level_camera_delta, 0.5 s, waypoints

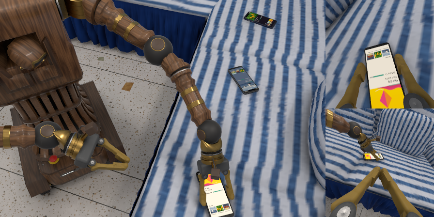R -103 666 314, 91 37 -20, -21 -1 -98, 0. L 169 820 275, 15 73 -67, -98 -1 -22, 74. Camera 1279, 0 80 60, 100 0 0

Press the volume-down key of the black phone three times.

R525504497493488491500 L452410525500481512491
